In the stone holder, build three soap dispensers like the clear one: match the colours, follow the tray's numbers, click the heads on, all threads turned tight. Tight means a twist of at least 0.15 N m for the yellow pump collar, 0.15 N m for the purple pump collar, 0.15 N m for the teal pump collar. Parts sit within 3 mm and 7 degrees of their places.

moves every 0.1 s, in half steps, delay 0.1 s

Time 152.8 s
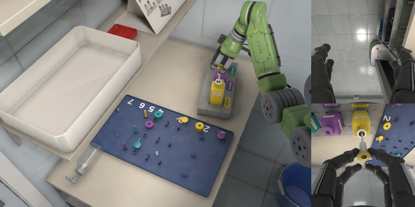C550 R543697460464593506474496404013t518486647i518516647m482512646r482489646e580671388 L433708281500600500550500586126t518574647i518426647m482426647r482574647e507663271

R502536498
R502530498
R502528498
R502526496
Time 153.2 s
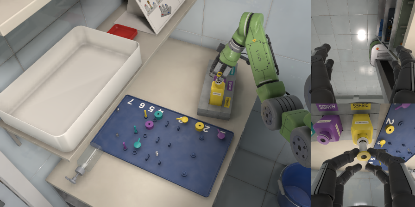C550 R543706460464593506474496404013t518486647i518516647m482512646r482489646e580676386 L433708281500600500550500586126t518574647i518426647m482426647r482574647e507663271

R500520496
R500512498
hold
hold
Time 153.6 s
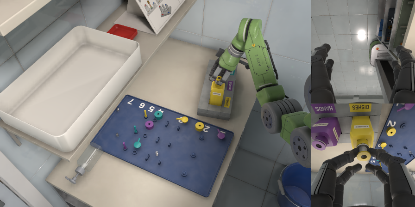C550 R543711460464593506474496404013t518486647i518516647m482512646r482489646e580678385 L433708281500600500551500586126t518574647i518426647m482426647r482574647e507663271

Ri500498499
Rt500501500i500499500
Rt500499500i500501500
Ri500501500m500502500r500498500
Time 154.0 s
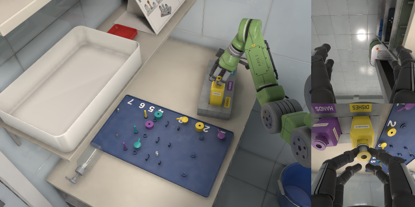C550 R543711460464593506473496404013t518487647i518516647m482512646r482489646e580678385 L433708281500600500551500586126t518574647i518426647m482426647r482574647e507663271

Rt500498500i500502500m500503500r500497500
Rt500497500i500503500m500504500r500496500
Rt500493500i500505500m500506500r500494500
Rt500490500i500508500m500510501r500490501
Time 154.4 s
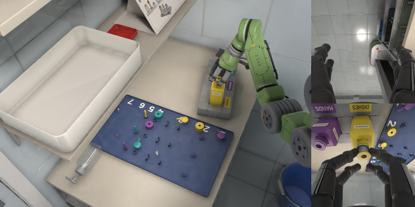C550 R543711460464593506473496404019t518484647i518519647m482515646r482486646e580678385 L433708281500600500551500586126t518574647i518426647m482426647r482574647e507663271

Ri500506500m500508501r500491501
Rt500496500r500493501
hold
Rm500502500
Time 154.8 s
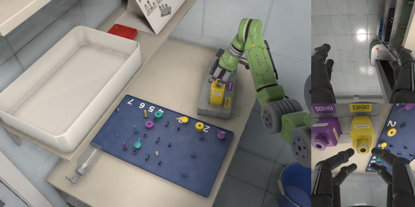C550 R543711460464593506473496404034t518475647i518525647m482523646r482477646e580678385 L433708281500600500551500586126t518574647i518426647m482426647r482574647e507663271

Rm500501500
R502500498
hold
R502500498
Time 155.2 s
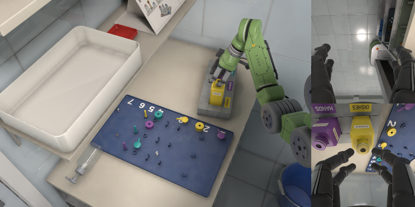C550 R543711460464593506473496404034t518475647i518525647m482525646r482476647e580678385 L433708281500600500551500586126t518574647i518426647m482426647r482574647e507663271

R502500498
R502502498
R500504498
hold
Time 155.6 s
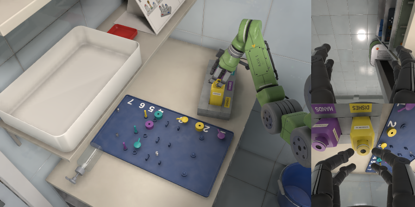C550 R543711460464593506473496404034t518475647i518525647m482525646r482476647e580679385 L433708281500600500551500586126t518574647i518426647m482426647r482574647e507663271

hold
hold
R506488497
R512476497
R528458497
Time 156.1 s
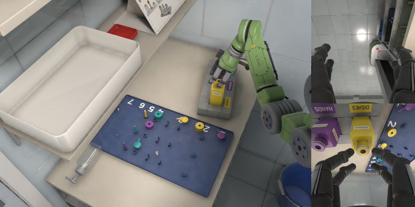C550 R544711460464593506473496404034t518475647i518525647m482525646r482476647e581679385 L433708281500600500551500586126t518574647i518426647m482426647r482574647e507663271

R546446498502500500500
R564438502
R576438503502500500500
R578446505502500498500
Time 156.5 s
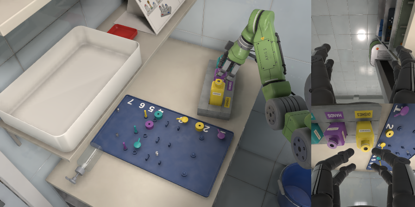C550 R552701460463593508473497404034t518475647i518525647m482525646r482476647e583674385 L433708281500600500551500586126t518574647i518426647m482426647r482574647e507663271

R568454504504500498500
R548468502
R530480501
R514490499500500498500
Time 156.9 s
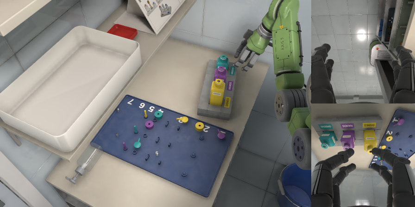C550 R566691461463593510473500404034t518475647i518525647m482525646r482476647e588667386 L433708281500600500550500586126t518574647i518426647m482426647r482574647e507663271

R504496498
hold
hold
R502502498 L502502496
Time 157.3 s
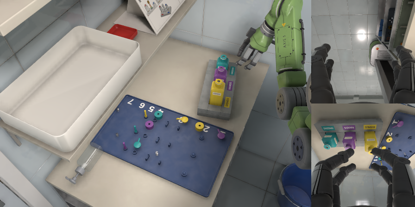C550 R568690462464593510473500404034t518475647i518525647m482525646r482476647e588666386 L433708281500600500551500586126t518574647i518426647m482426647r482574647e507663271

R502510498e500510500 L502510498e500510500
R502524498e500524500 L502524498e500524500
R500536498e500536500 L500536498e500536500
R500546498e500544500 L500546498e500544500
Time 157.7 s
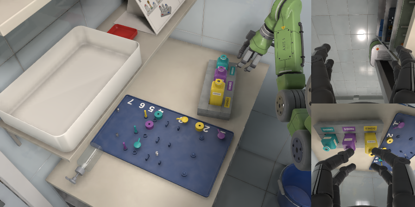C550 R568694462464593510473500404034t518475647i518525647m482525646r482476647e588668386 L433712281500600500551500586126t518574647i518426647m482426647r482574647e507666271

R500548498e500548500 L500550498e500546500
R500548498e500548500 L502548498e500546500
R502542498e500544500 L502542498e500544500
R502544496e500544500 L502542498e500544500
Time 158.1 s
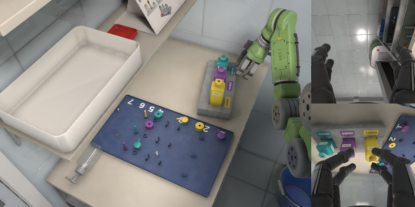C550 R568704462464593510473500404034t518475647i518525647m482525646r482476647e588678386 L433723281500600500551500586126t518574647i518426647m482426647r482574647e507675271

R502542498e500544500 L502544498e498544500
R500542498e500544502 L500542498e498544500
R500542498e500544502 L500544498e498544500
R500542498e500544502 L500542498e498544500
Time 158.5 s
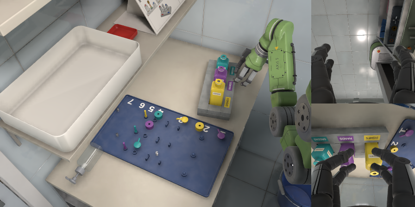C550 R568714462464593510473500404034t518475647i518525647m482525646r482476647e588688386 L433732281500600500551500586126t518574647i518426647m482426647r482574647e507685271

R502542498e500544502 L502544498e500546500
R502542498e500544500 L502542498e500546500
R502542498e500544500 L502542498e500544500
R502538498e500540502 L500538498e498540500
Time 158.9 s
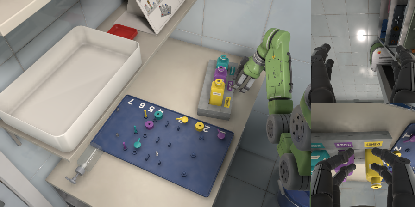C550 R568723462464593510473500404034t518475647i518525647m482525646r482476647e588697386 L433742281500600500551500586126t518574647i518426647m482426647r482574647e507695271

R500530498e500534502 L500530498e498536500
R500516498e500522502 L500518498e496524502
hold
hold
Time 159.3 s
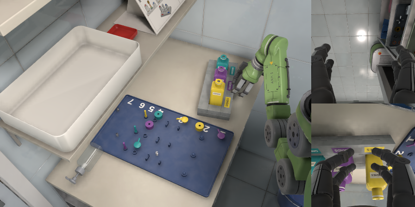C550 R568729462464593510473500404034t518475647i518525647m482525646r482476647e588705386 L433747281500600500550500586126t518574647i518426647m482426647r482574647e507702271

hold
L502500498
hold
R500496496t500505500i500494499m500496500r500505500
R495486493502500502500m500495500
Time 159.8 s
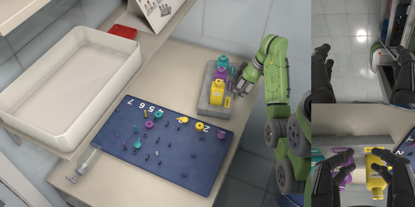C550 R568729462464593510473500404034t518475647i518525647m482525646r482476647e588705386 L433747281500600500550500586126t518574647i518426647m482426647r482574647e507702271

R487472487504502504500t500505500i500494500r500505500
R476450478507504507500t500504500i500495500m500495500r500504500
R465436471509506507500t500502499i500498499m500498499r500502499
R455434468509506507500t500501500i500499500m500499500r500501500
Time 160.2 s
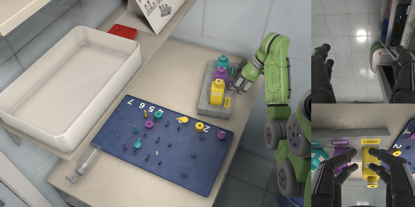C550 R563719458461591516470504405020t518482647i518518646m482519646r482482647e587703383 L433747281500600500551500586126t518574647i518426647m482426647r482574647e507702271

R445442463506506505500t500502500i500498500m500498500r500502500
R435458460502508500500i500498500r500502500
R428478455500508498500t500501500i500499500m500500501r500501500
R424496451496508498500m500499500
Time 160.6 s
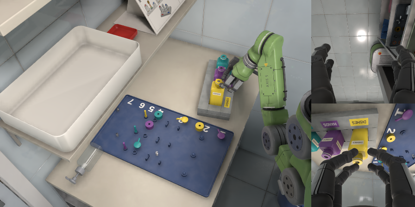C550 R551710451461590521465507406017t518483647i518516646m482517646r482483646e584702379 L433747281500600500550500586126t518574647i518426647m482426647r482574647e507702271

R422512449494508497500e476512476
R419524446494510497500m500499500e479520470
R419534444496510500500
R421540443496510502500e485532468
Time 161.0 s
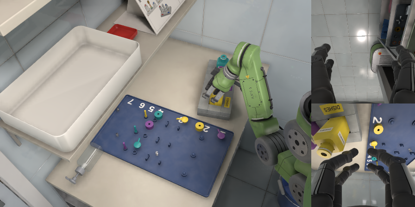C550 R534714440465591520459505409017t518483647i518516646m482517647r482483646e579705373 L433747281500600500551500586126t518574647i518426647m482426647r482574647e507703271

R423544443496510502500
R423546443496510500500e486526473
R421544445496510498500
R421544445494510495500
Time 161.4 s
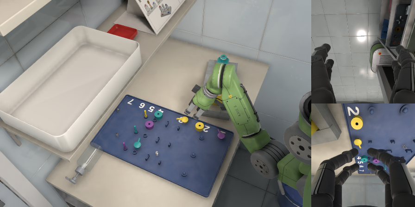C550 R515725426468593521451503413017t518483647i518516646m482517647r482483646e575713366 L433747281500600500551500586126t518574647i518426647m482426647r482574647e507703271

R421540445493510493500
R419540444493510493500
R419542444493512493500
R421542445491512491500
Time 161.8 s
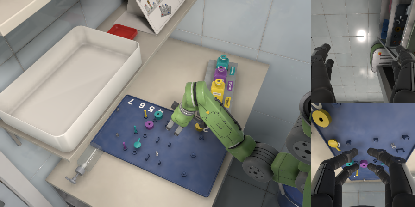C550 R497734414475595518444502417017t518483647i518516646m482517647r482483646e567715366 L433747281500600500551500586126t518574647i518426647m482426647r482574647e507703271

R422538449489510489500
R428534453489508489500
R441528460491506491500
R462518474492506495500
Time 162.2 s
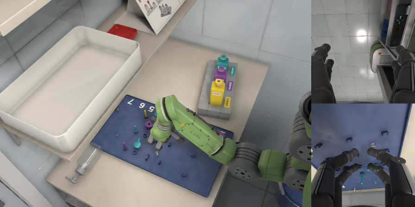C550 R483741405484598513439501420017t518483647i518516646m482517647r482483646e557714367 L433747281500600500551500586126t518574647i518426647m482426647r482574647e507703271

R481510486494504497500
R495504493
R500500498
hold
